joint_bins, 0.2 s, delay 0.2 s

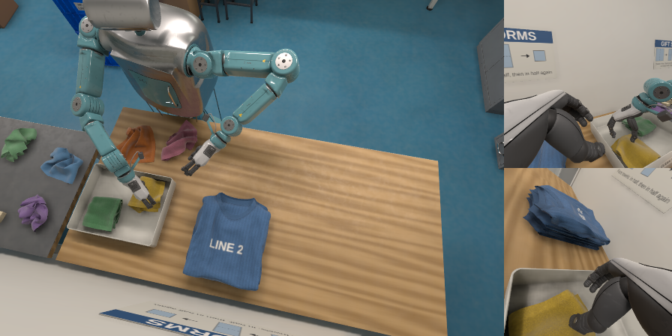R joints 74 -7 -73 56 54 -56 8, 562 144 868, 0 0 -100, 61 80 0, 54, tips 15 12 124, 21 81 125, 4 81 125. L joints 56 109 -68 138 4 -4 126, 416 297 1034, 31 -64 -70, -95 -13 -30, 42, tips 15 -18 124, 21 -75 125, 4 -76 125. Torso joints 280. Base. Camera 692 674 1982, -34 -14 -93, -36 93 -1

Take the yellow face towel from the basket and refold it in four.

127 128 128 127 128 129 127 143 128 128 128 128 128 128 128 128 128 128 128 129 128 128 128 128 112 128 128 128 128 128 128 128 128 128 128 128 128 128
